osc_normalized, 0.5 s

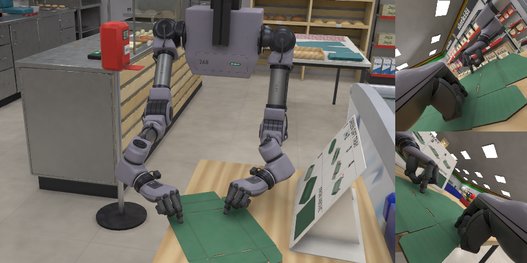R 678 -20 12, 31 50 -81, 43 68 59, 0, tips 21 44 81, 20 47 125, 5 44 74, -11 40 66, -27 38 60. L 598 112 12, 44 -39 -81, -60 54 -59, 0, tips 21 -44 80, 20 -46 124, 5 -43 74, -11 -40 66, -27 -38 60. Base. Camera 1730 220 693, -92 -17 -35, -19 98 3

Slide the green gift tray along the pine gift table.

[-0.196, -0.008, -0.042, -0.004, 0.000, 0.085, 1.00, 0.000, 0.000, 0.000, 0.000, 0.000, 0.000, 0.000, 0.000, 0.000, 0.000, 0.000, 0.000, 0.000, 0.000, 0.000, -0.138, 0.025, -0.036, -0.005, 0.005, 0.017, 1.00, 0.000, 0.000, 0.000, 0.000, 0.000, 0.000, 0.000, 0.000, 0.000, 0.000, 0.000, 0.000, 0.000, 0.000, 0.000, 0.000, 0.000, 0.000]
